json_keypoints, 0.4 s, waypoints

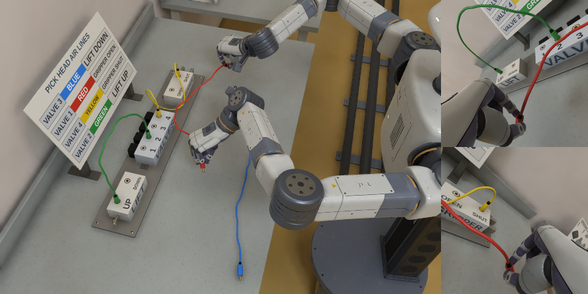R 613 -322 109, 11 -27 -96, 86 -45 23, 3, tips 15 33 124, 16 57 125, 7 45 64, -10 42 57, -22 41 52. L 631 86 108, 4 21 -98, -95 -29 -10, 2, tips 16 -34 125, 16 -58 126, 7 -45 63, -10 -43 56, -22 -42 52. Base. Camera 480 794 1099, 8 -61 -79, -99 -13 -1
{"right": {"points": [599.2, -290.3, 223.6, 602.5, -317.1, 106.1, 622.5, -327.6, 111.3], "thumb": [15.4, 32.7, 124.1], "index": [16.0, 57.2, 125.3], "middle": [6.5, 44.8, 63.9], "ring": [-10.3, 41.5, 57.0], "little": [-21.7, 41.2, 52.1]}, "left": {"points": [626.8, 60.5, 225.3, 620.7, 82.5, 107.0, 641.9, 88.9, 109.2], "thumb": [16.4, -34.3, 124.6], "index": [15.6, -58.2, 126.2], "middle": [6.7, -44.8, 62.9], "ring": [-10.2, -43.1, 56.3], "little": [-22.2, -41.9, 51.5]}, "base": [0.0, 0.0, 0.000]}

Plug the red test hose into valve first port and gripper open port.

{"right": {"points": [623.3, -290.3, 237.0, 644.4, -290.7, 118.4, 659.4, -303.3, 122.9], "thumb": [16.2, 39.3, 122.7], "index": [16.9, 51.0, 123.3], "middle": [6.5, 44.8, 63.8], "ring": [-10.5, 41.8, 56.7], "little": [-21.2, 41.0, 52.8]}, "left": {"points": [664.5, 76.8, 239.1, 669.6, 66.6, 119.2, 687.8, 74.6, 121.0], "thumb": [16.4, -43.3, 121.6], "index": [17.6, -48.3, 123.2], "middle": [6.6, -44.8, 62.9], "ring": [-10.7, -43.3, 55.6], "little": [-21.9, -41.9, 51.8]}}
